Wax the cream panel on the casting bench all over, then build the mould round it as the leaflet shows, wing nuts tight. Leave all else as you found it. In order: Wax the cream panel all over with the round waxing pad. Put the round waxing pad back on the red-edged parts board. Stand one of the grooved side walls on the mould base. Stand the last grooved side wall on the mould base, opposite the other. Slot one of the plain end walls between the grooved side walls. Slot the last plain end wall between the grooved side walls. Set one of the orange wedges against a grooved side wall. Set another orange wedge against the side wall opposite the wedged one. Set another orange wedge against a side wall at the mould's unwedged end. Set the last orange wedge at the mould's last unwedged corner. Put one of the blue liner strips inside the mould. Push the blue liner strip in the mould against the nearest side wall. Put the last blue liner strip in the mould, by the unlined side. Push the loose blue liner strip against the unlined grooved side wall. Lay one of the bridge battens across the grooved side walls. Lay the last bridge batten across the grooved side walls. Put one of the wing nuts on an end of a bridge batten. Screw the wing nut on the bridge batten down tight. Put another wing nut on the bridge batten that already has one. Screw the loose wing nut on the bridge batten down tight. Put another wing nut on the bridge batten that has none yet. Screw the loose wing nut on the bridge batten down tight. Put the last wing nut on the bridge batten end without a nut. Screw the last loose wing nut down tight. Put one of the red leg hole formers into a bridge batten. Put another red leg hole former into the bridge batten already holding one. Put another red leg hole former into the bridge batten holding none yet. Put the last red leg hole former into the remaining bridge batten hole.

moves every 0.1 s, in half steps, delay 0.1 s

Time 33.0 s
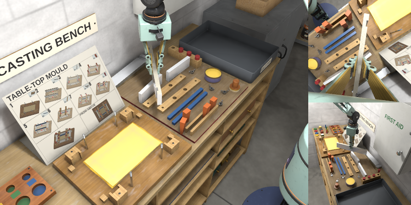C544 R498699511499600501401500483017e583542471

R497486453498460499500
R497488453498462499500
R496488455498462499500
R494490453498462499500
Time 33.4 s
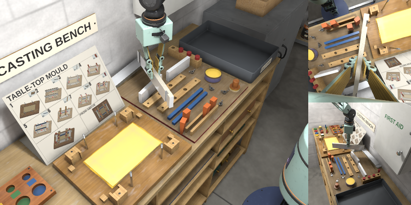C544 R497696501500600501410500456017e584540466

R491490454500462500500
R488490456500462500500
R488490456498462499500
R487490458498462499500
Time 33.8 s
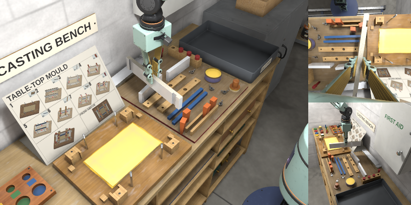C544 R496695492500600501426501433017e584538460

R484492459497462501500
R484492459499460502500
R481494459499460502500
R481494459500462500500
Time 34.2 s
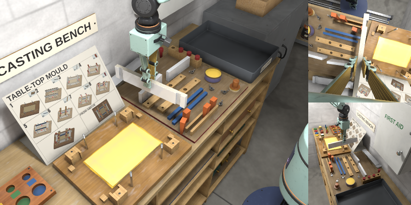C544 R493693483500600501448501415017e584538456

R478494460498462499500
R477496459498462499500
R474496462499462502500
R472498463499462502500
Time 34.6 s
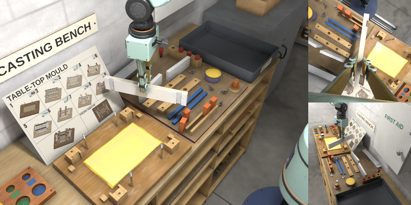C544 R488692475501600501474501404017e581539452

R473498464499462502500
R471498464500462500500
R469498463499462502500
R466498464499462502500
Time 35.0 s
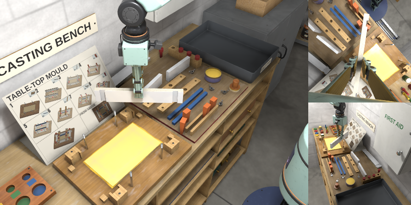C544 R482692468500600501501501400017e578541449

R465500466497462501500
R462498466499462502500
R461502468499462502500
R459502467499462502500
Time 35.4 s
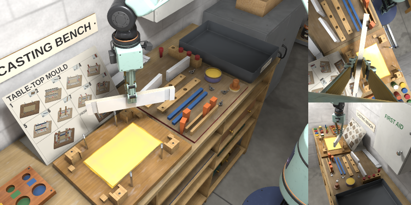C544 R475692460501600500529500404017e573544446

R457502467499462502500
R457504467499460502500
R456504469499460502500
R456504472499464502500
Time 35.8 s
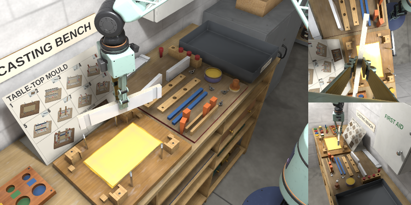C544 R467693454501600500555500416017e567548443

R455506474499468502500
R459508476501476503500
R462510478501484503500
R464518479
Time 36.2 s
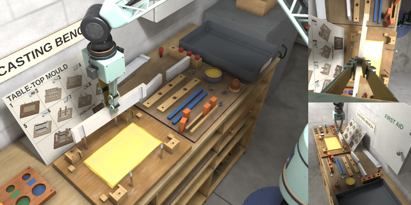C544 R458694448501600500573499431017e560553440

R464524482499498502500
R476530489
R491528496
R500522500
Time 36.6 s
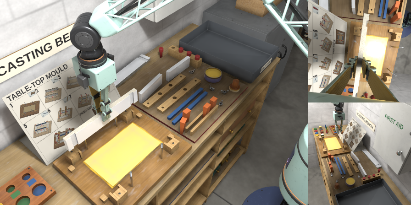C544 R451699445501600500575499434017e554559438

R502514501
hold
hold
hold
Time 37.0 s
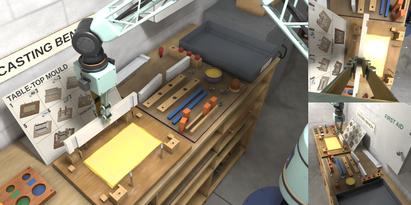C544 R451703445500600500575500434017e553560438

R500508500501498498500
R502522501
R502540501
R502550501502500497500
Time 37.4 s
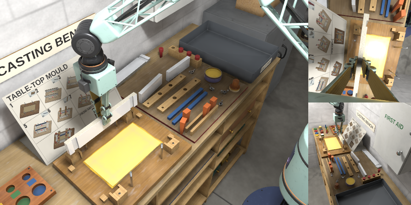C544 R451705445501600500575500434017e552561438

R501556503
R500558500504500498500
R500546500503500499500
R501534498503500499500
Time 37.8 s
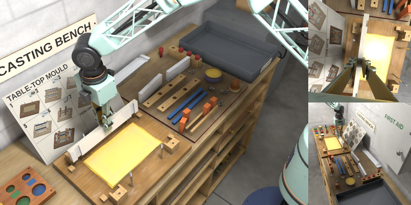C544 R451716445503600502575499434017e547566438

R500524500
R499514497
R498510496
R496510495
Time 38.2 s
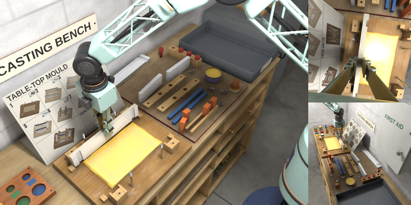C544 R451722445504600503575499434017e544569438

R497510498499500502500
R500512500498500503500
R502516501495500504500
R503516502496500502500
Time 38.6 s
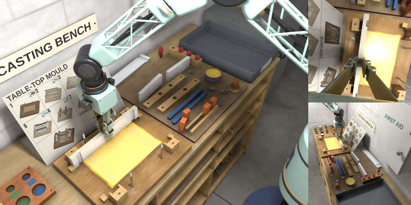C544 R451724445502600502575500434017e544570438

R502512504
R502504501500500500500
hold
hold
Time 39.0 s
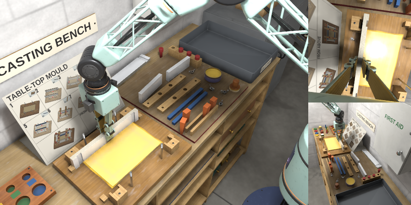C544 R451726445501600500575499434017e544570439

R500502500500500500511
hold
hold
hold
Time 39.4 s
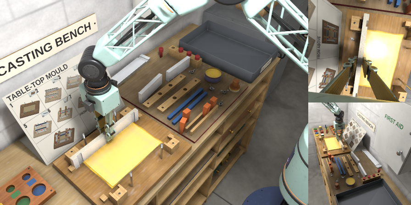C544 R451727445501600500575499434029e544570439

R500498500
R500488500
R500474500
R501450503
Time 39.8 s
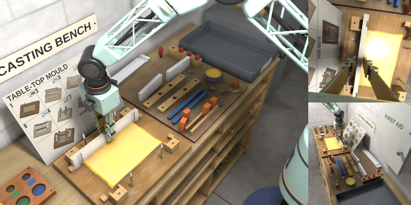C544 R451725445501600500575499434028e544570439

R505434508501502503500
R515430524501508506500
R530438543503514509500
R539452568503522514500
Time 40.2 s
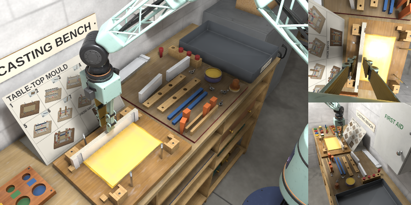C544 R453713448497600501573502432028e551562440

R551460583504528517500
R554472597505532518500
R554482597505534518497
R552488597504536517500
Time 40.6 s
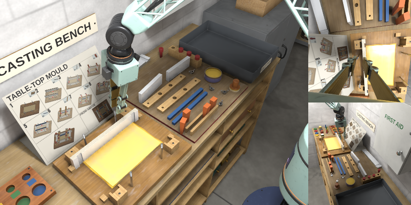C544 R463706465485599505557512419028e565550446

R549494601504536517500
R547500601504536517500
R546502603503536518500
R545506605501536517500
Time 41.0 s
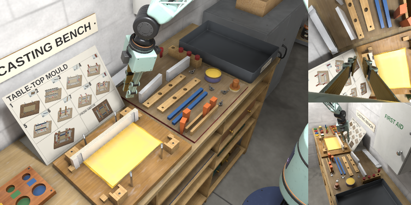C544 R473705486474596511532519407025e577542454

R542508605500536519500
R539510606500534519500
R536512606500534519500
R534516610500534519500
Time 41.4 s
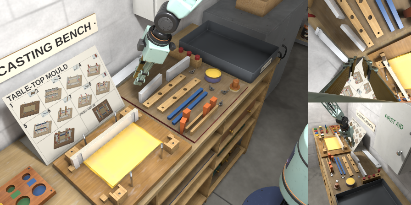C544 R482706507464592517506520402025e584540463

R533518611499534521500
R530518612496534521500
R529518614496534521500
R525518621495532523500
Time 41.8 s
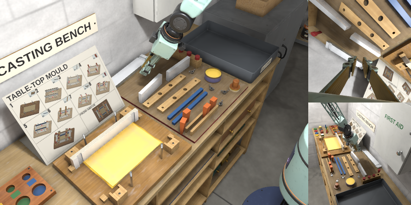C544 R488710528456586524479516404025e586541474

R526518626495530523500
R522522626495530523500
R516524620497528524500
R513530617499526521500
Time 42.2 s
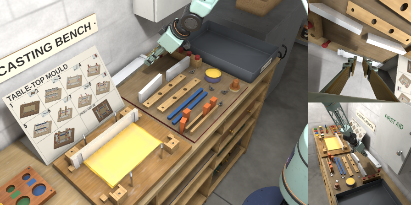C544 R493715552448580529458506409025e587546489

R508534617500524519500
R503540614502520511500
R498542610504514505500
R488548597503510502500
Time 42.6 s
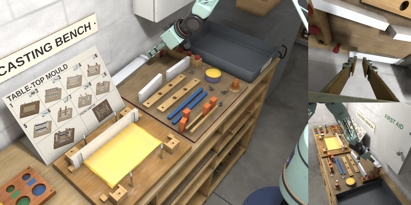C544 R494722575444575536445499416025e586555504

R480548580503508502500
R476544556
R478532534
R483520515
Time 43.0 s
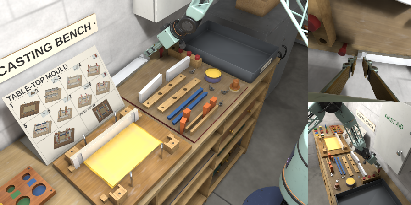C544 R491731590445575538442499418025e581566515

R488514507
hold
hold
hold
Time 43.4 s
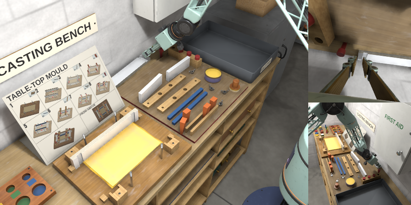C544 R489733591445574539442500419025e579569517

hold
R494506501
R491512503
R488518507
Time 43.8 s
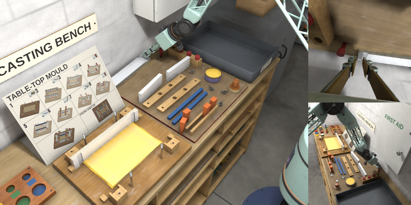C544 R489734591445574539442500419025e578569517

R489518510
R489516510
R490512508
R495506504
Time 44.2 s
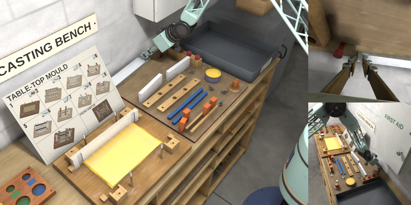C544 R486738593445574539442500419025e576573519

hold
hold
R500502500500500500489
hold
hold
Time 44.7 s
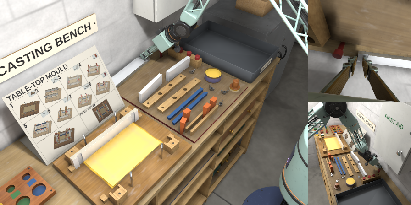C544 R486738593445574539442500419025e576573519

hold
hold
hold
hold
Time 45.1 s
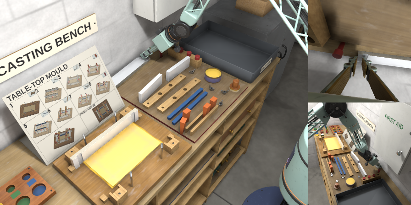C544 R486738593445574539442500419020e576573519

hold
R502496497503500499500
R506488494504502498500
R512478489506506494500
R518472483507510493500
R523468475510512492500
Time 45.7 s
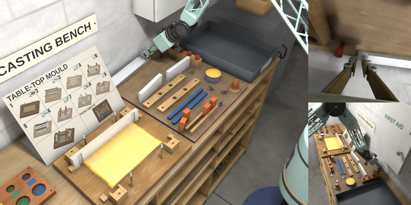C544 R487736592447574542440502420020e576571517

R526468471510514492500
R529468469507516493500
R530470467507516493500
R530472465507516493500
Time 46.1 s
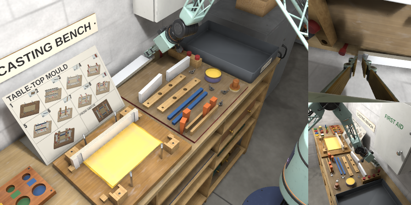C544 R492730587454573551434510426020e575565507

R527474465505516492500
R521482475503512495500
R515488484502508497500
R507494493501504498500
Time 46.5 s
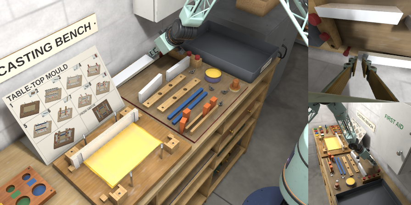C544 R498725580463572558427516434020e575560498

hold
hold
hold
hold
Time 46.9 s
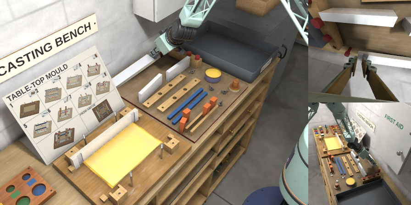C544 R499724580465573559426517435020e575559497

hold
R505500496500504500500
R513500491500506500500
R524502485499512502500
R535504479496516502500
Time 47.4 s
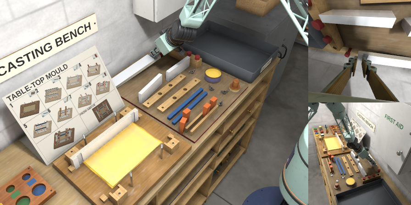C544 R500724579466572560425517437020e574559496

R541512477495520504500
R543516478493520507500
R537526479491516511500
R534530481491512511500
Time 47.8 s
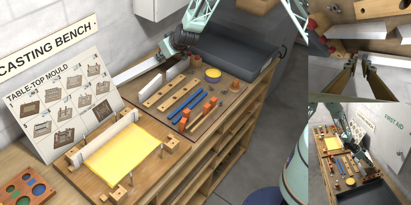C544 R507726574471572563416513447020e574558494

R528536487490510512500
R519532493491508511500
R511524498493504507500
R504516500497500505500
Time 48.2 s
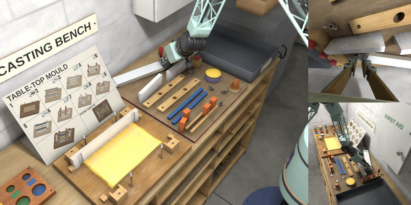C544 R513733572470573561412503453020e573560497

hold
hold
R499502497498500499500
hold
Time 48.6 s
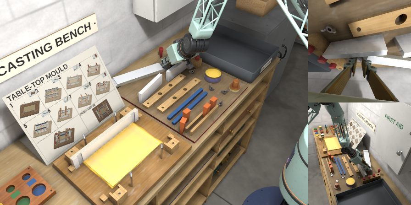C544 R514735572468573560412500453020e573561498

hold
R500502500500500500510
R500502500498500499505
hold
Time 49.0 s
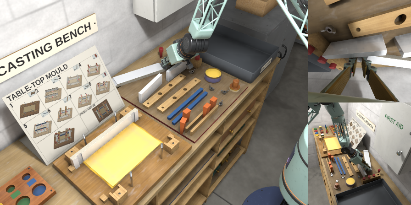C544 R514735572468573560412500453020e572561498

hold
hold
hold
R500502500
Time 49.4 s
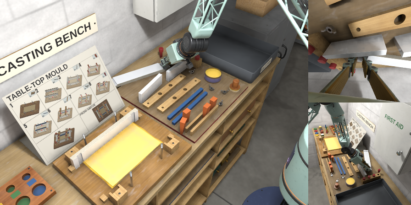C544 R514735572469574560412500453025e573561498

R502494497
R503484492
R503474485502498501500
R499470480500496500500
R493472474497490498500
